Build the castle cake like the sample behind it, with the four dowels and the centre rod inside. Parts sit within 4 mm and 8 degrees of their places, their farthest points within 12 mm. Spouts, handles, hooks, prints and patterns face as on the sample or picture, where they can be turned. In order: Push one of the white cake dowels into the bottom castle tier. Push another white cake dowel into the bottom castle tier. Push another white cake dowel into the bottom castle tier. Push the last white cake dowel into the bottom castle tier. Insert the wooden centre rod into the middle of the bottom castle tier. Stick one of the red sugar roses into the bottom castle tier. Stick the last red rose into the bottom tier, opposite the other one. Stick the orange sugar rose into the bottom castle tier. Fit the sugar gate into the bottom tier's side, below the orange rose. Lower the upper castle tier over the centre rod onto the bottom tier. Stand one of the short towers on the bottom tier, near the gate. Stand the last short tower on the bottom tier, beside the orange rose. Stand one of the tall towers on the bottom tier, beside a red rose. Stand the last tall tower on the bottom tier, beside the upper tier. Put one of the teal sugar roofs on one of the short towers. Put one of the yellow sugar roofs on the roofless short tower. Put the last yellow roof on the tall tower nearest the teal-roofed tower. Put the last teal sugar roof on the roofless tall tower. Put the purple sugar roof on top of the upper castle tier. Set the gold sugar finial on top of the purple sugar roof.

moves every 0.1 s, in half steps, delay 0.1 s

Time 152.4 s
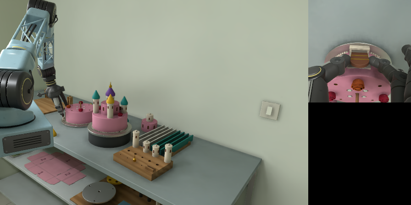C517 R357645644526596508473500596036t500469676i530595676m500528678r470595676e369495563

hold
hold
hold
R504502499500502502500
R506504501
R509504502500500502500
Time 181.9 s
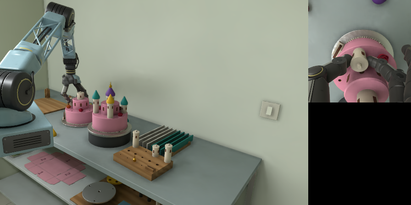C517 R370630662501600501570498571026t500474675i530595676m500523677r470595676e389499566

Rm500501500
Rt500499500
R500502500t500499500m500500499
Rt500497500m500502499
Rt500493500i500510495m500507500r500509495
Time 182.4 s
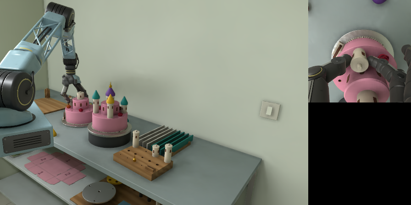C517 R370631662501600501570498571030t500472675i530595676m500525678r470596676e389499566

Rt500493500i500517491m500508500r500517491
Rt500496501i500519489m500505501r500522486
R500496500i500516489r500517488
R500486500i500512491r500512491
R500470498i500510492r500508494
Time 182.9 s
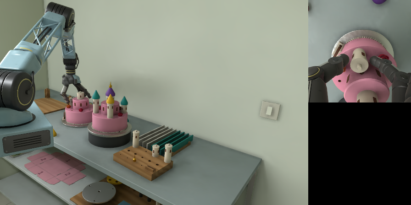C517 R370630662501600501570498571043t500465676i530615665m500532678r470618663e389499566

R502448498i500507494r500505496
R504432497
R512430498r500501499
R527440492500502500500
R556448482i500501499r500502498
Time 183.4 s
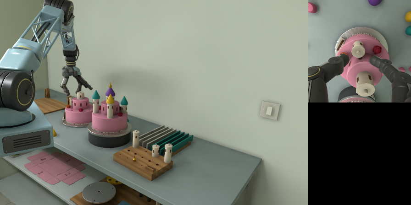C517 R372615662501600502570498571043t500466676i530624658m500532678r470623658e390492561

R580454473500504500500
R595458468498506500500
R599462465498506500500
R598468461498506500500
R598470459500508500500
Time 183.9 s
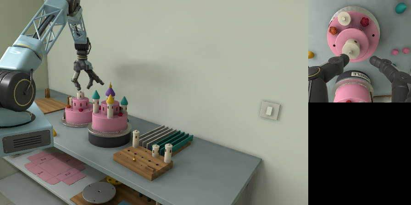C517 R397603653501600501574498568043t500466676i530625657m500532678r470623659e402479550

R597470457500508500500e547470460
R596472453498508500500
R596474451498508500500
R595476447498508500500
R592476444498510500500
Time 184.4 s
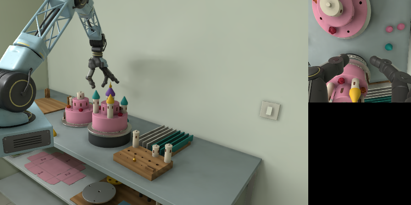C517 R420596642501600501578498562043t500466676i530625657m500532678r470623659e411473540

R592478442500510500500
R590480440500510500500
R587480439498510500500
R586482435498510500500
R586484431500510500500
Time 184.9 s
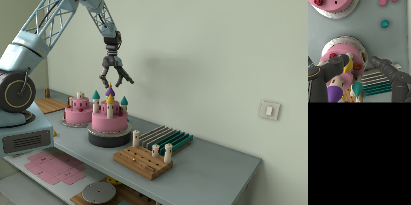C517 R447590624501600501584499554043t500466676i530625657m500532678r470623659e421464526

R583486427500510500500
R579488426498512500500
R578494424498512500500e524484456
R577500420498510500500e524486456
R575508417498510500500e522488459
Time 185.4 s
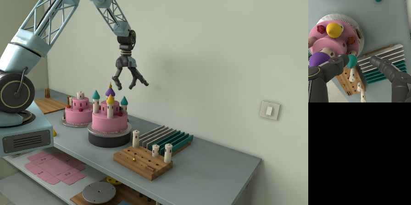C517 R469588604500600501589499545043t500466676i530625657m500532678r470623659e427459513

R569514418500510500500
R566522417500510500500
R564528415498510500500
R560534414498508500500
R556540415500508500500
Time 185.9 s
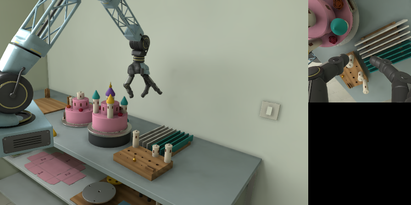C517 R485594583500600500593500538043t500466676i530625657m500532678r470623659e431457505

R554544415500508498500
R552548416500508498500
R546554417500508500500
R544556417500508500500
R542560418500506500500
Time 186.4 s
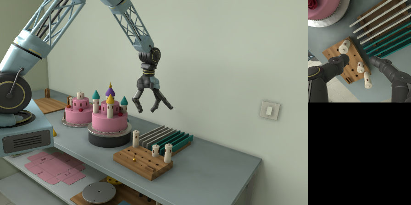C517 R499607560500600500595500531043t500466676i530625657m500532678r470623659e439459499

R538562418498506500500
R536564419
R535564421500504500500
R528564427500504500500e546524476
R524558438500504498500
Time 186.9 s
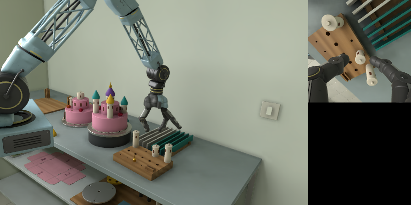C517 R509624539499600500597501526043t500466676i530625657m500532678r470623659e450464494

R516546458
R508530478
R502514491
hold
hold
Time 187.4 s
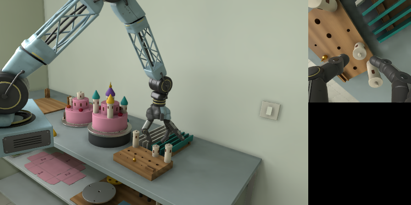C517 R512633531500600500597500525043t500466676i530625657m500532678r470623659e458469492

hold
R500506502
R502512502
R502524502
R502534502
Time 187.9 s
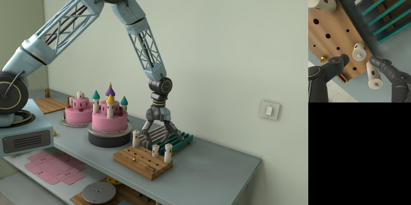C517 R512635531500600500597500525043t500466676i530625657m500532678r470623659e458470492

R500538500
R500536500t500503500m500498500r500502498
R498528500t500503499i500499501m500496499
R500518500t500507498i500495504m500491497r500499501
Rt500502500i500500501m500498500r500502498
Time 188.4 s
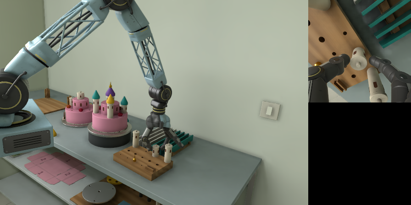C517 R512644531500600500597500525039t500468676i530624657m500529678r470622659e463475496

Ri500501499m500501501r500504497
Rt500500501m500502502r500503497
Rt500504500m500497500
Rt500505500m500495500
Rt500505500m500495500
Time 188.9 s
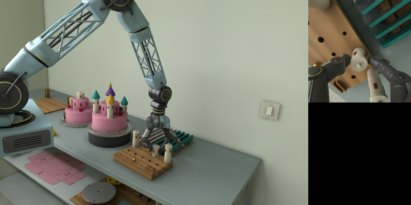C517 R512644531500600500597500525033t500471676i530624657m500527678r470624657e463476496

Rt500502499i500500501m500496499
Rt500508497i500495504m500487495r500495504
Rt500514495i500493506m500478491r500493506
Rt500514495i500490508r500492506
R500500500t500515495i500493505m500478492r500492506
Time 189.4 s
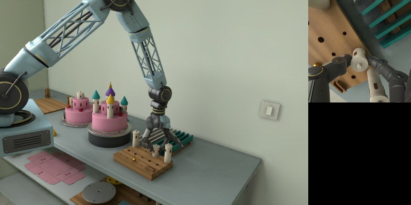C517 R512644531500600500597500525026t500474675i530616664m500523677r470620661e463476496

Rt500515495i500496503r500492506
Ri500498501m500478492r500492505
R500498500r500492505
R500488500i500501499r500492505
R500472500i500503498r500492505
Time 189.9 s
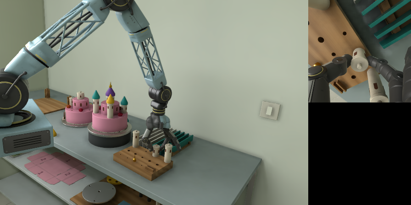C517 R512644531500600500597500525026t500474675i530604673m500523677r470608669e463476496

R500452498m500479492r500492505
R496438499t500514495r500491504
R482432502500502500500
R466432505
R443432510500504502500
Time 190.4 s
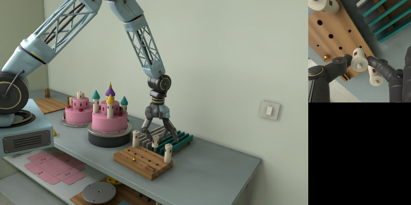C517 R509628532501600500597499524026t500474675i530605672m500523677r470595676e453465491

R425434514500506502500
R416436518500506500500
R412440520500506500500
R410442521498506502500
R411444523498508502500
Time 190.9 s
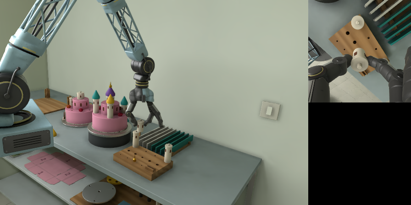C517 R489612536501600501598499519026t500474675i530605672m500523677r470595676e436453489

R412444527500508500500
R410446531500508500500
R411448533500508502500
R412452537500510502500
R412454539498510502500
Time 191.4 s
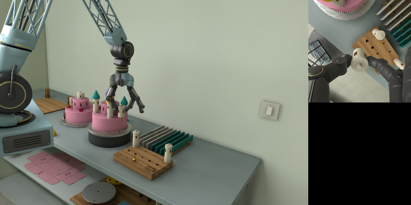C517 R462596544501600501599499510026t500474675i530605672m500523677r470595676e410442484

R413454543498510502500
R414456547500510502500
R415460551500512500500
R415462555500512500500
R416466558500512502500
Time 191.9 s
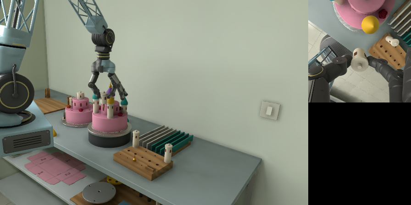C517 R441586556502600500600498501026t500474675i530605672m500523677r470595676e399439481

R417470560500512502500
R419476564500512502500
R421482570500512500500
R421492574500512500500
R424500577500512502500
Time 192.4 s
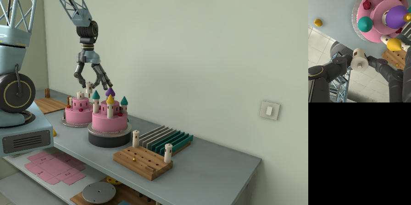C517 R417579575502600499599498488026t500474675i530605672m500523677r470595676e394440486

R429510578502512502500
R433520579502510500500
R435526581502510500500
R440534582500510502500e513532579
R443542581500510502500e511536581
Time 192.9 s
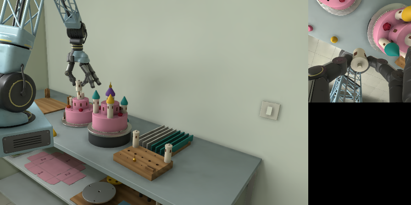C517 R398585597502600499597498477026t500474675i530605672m500523677r470595676e396446505

R449548580502510500500e504540585
R451552580502508500500e497544584
R455558579502506500500
R461562578502506500500
R463564575502506502500
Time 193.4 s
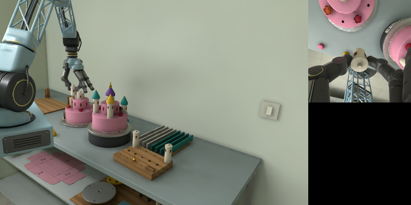C517 R385600619502600498595497470026t500474675i530605672m500523677r470595676e395459529

R465564575502506502500
R472562569502504500500
R478558560504504499500
R485544538
R494528520
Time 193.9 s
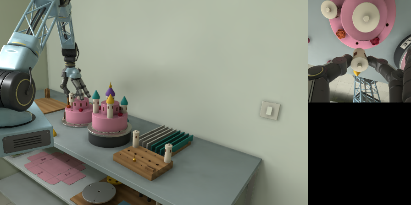C517 R378615635502600498594498466026t500474675i530605672m500523677r470595676e391472545

R499512506502500500500
hold
hold
hold
hold
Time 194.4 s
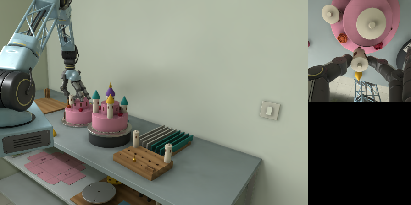C517 R377618636502600499594498466026t500474675i530605672m500523677r470595676e390475548

hold
R500504498
R501510496500498500500
R501514496
R500516498
R500516498
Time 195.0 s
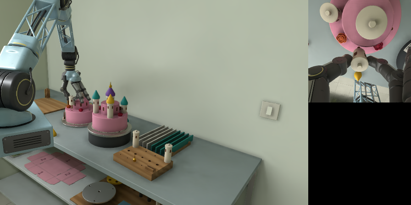C517 R377619636502600499594498467026t500474675i530605672m500523677r470595676e391476548

R500516500
R500514500
R500512500
hold
hold
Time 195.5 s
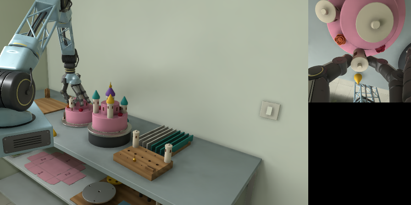C517 R377624636502600499594498467026t500474675i530605672m500523677r470595676e390478550

hold
R500516500
R500530500
R500538500e506520517
R502536500
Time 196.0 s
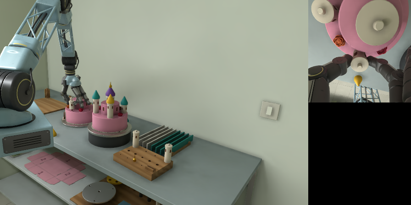C517 R377627636502600499594498467026t500474675i530605672m500523677r470595676e390479552

R502522500
R500510498
Rt500515495m500476491r500499501
hold
Rt500512497i500502499m500481494
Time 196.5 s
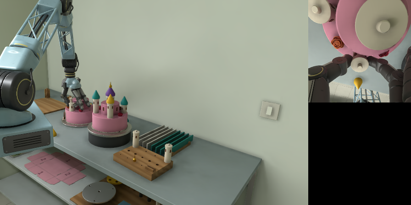C517 R377630636502600499594498467026t500475675i530605672m500523677r470595676e391481553

R500504500t500504499i500501500m500493498r500500499
R500502500t500499500m500500501
R500500500m500501500r500501499
Rt500499500
Rm500500499
Rt500497500i500502499m500503500r500502499
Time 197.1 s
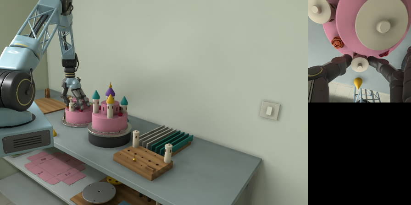C517 R377630636502600499594498467030t500472675i530605672m500526677r470595675e391481553

Rt500494500i500508495m500506500r500510495
Rt500493500i500512491m500507500r500515492
Rt500496500i500509493m500504500r500520488
Ri500513490
R502488500i500512490m500500501r500511493
R502472498i500510492r500507495
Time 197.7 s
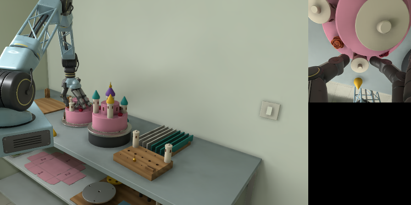C517 R377630636502600499594498467042t500466675i530613667m500532677r470614664e391481553

R500452498i500508493r500507495
R501436496i500505496
R506428480i500503497r500503497
R512424461t500499501i500502498r500501499
R521424443
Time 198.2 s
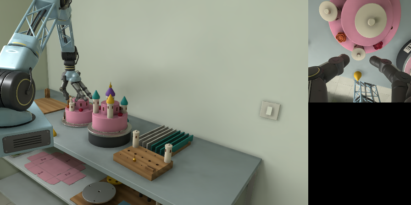C517 R378617634502600499594498467042t500467675i530623658m500532678r470624658e391473546

R524426432
R529430424e516440419
R533432422
R538438418
R542444418498502500500
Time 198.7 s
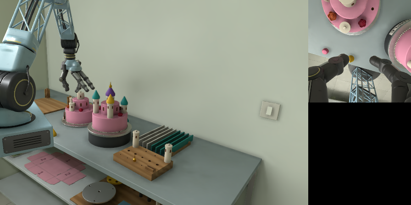C517 R385598616502600500594498467043t500465676i530625657m500532678r470625657e393457525

R548452416
R552460416
R558470414
R564480415
R571490420498500500500
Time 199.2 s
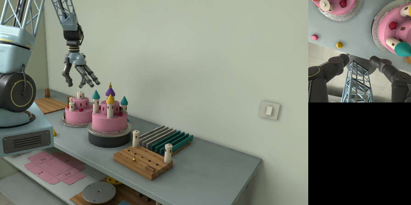C517 R399585591502600500594498466043t500465676i530625657m500532678r470625657e394443498

R576500423
R579510428498502500500
R580518434
R583526440
R587532445500500500500
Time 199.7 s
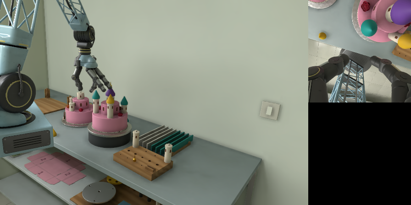C517 R420587572501600500594499465043t500465676i530625657m500532678r470625657e396441488

R588536451
R591536456
R592538462
R593540464498502500500
R594542470
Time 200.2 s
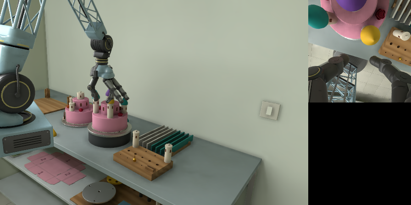C517 R445597560500600500594500465043t500465676i530625657m500532678r470625657e407444491

R595542476e565522519
R594544480e569526518
R594546482e568530523
R591552487502500500500e569536526
R588556492e569540526
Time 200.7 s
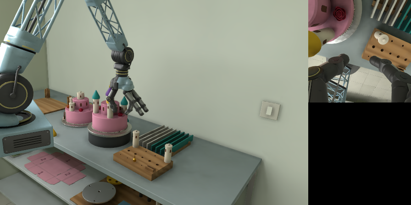C517 R470609554499600500594500465043t500465676i530625657m500532678r470625657e426452497

R576560494e565542527
R560558496e559540527
R535546499e539530520
R514532499
R502516500
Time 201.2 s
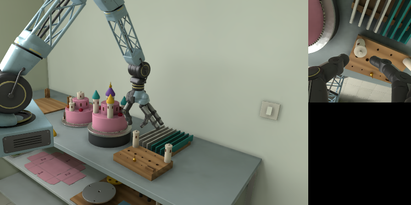C517 R486624553499600500594501465043t500465676i530625657m500532678r470625657e440461503

hold
hold
hold
R500504500
R500514500
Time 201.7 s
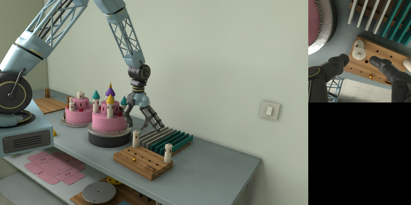C517 R486625553500600500594500465043t500465676i530625657m500532678r470625657e440461503

R500524500
R500534500
R500538500
R500536500t500503500m500498500
R500526500t500503499i500499501m500496499r500499501
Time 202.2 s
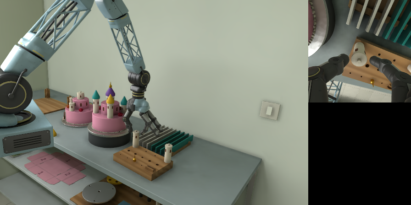C517 R486634553500600500594500465043t500466676i530625657m500532678r470625657e444466508

R500518498t500507498i500495504m500490497r500495504
Rt500502500i500499500m500498500r500499500
Ri500501499m500501501r500501499
hold
R500500500t500502500m500498500
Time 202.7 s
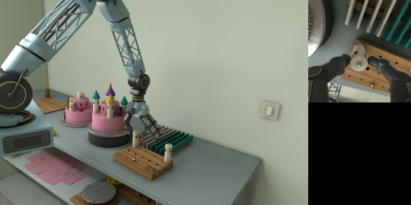C517 R486636553500600500594500465035t500469676i530624658m500528678r470624658e445467509

Rt500505500m500495500
hold
Rt500505500m500496500
Rt500504499i500498501m500493498r500498501
Rt500510497i500493506m500484494r500493506
Rt500513495i500493506m500478491r500493506
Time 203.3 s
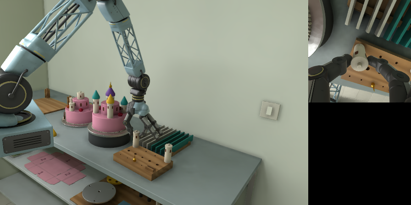C517 R486636553500600500594500465028t500473676i530623658m500524678r470623658e445467509

Rt500512496i500492506m500481493r500492506
Rt500512496i500492506r500492506
Ri500492506r500492506
Ri500492505r500492505
R500492500i500492505m500482494r500492505
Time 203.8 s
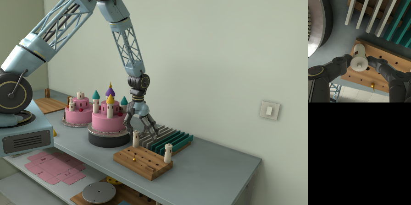C517 R486636553500600500594500465026t500474676i530610668m500523677r470611668e445467509

R500480500i500492505r500492505
R500462500i500492505r500492505
R500442498i500492504r500492504
R499424506i500493503r500493503
R499412523
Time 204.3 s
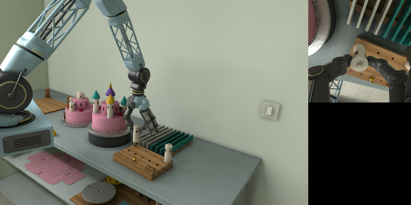C517 R486626553500600500594500465026t500474676i530599674m500523678r470599674e441463505

R497410544i500496502m500483494r500496502
R494414559e465478491
R492420571498498500500e472486502
R490430580e478494513
R486442589500498500500
